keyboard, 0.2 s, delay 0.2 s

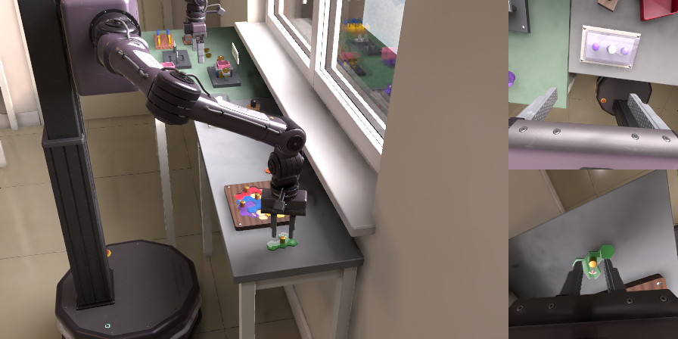R 80 892 1096, 0 100 0, -99 0 10, 32. L -194 702 1860, 0 100 0, 25 0 -97, 110. Base. Camera 936, 0 54 84, 100 -1 0

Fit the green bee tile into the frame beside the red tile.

R> f5 x32
